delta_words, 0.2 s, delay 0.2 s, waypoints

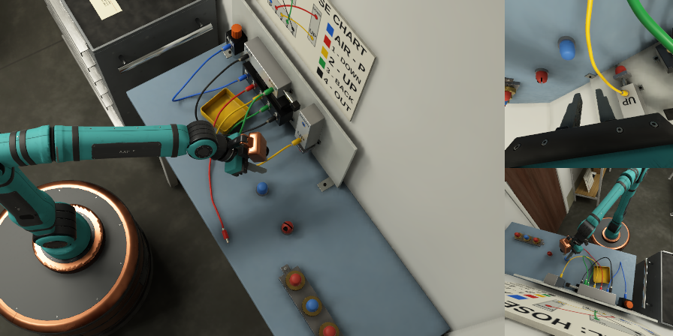R 52 1459 621, 76 65 -4, 5 0 100, 26. Camera 1600, 2 92 39, 100 -2 0

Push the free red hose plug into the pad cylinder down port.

R left 48 down 17 near 40 cw 22 close 1
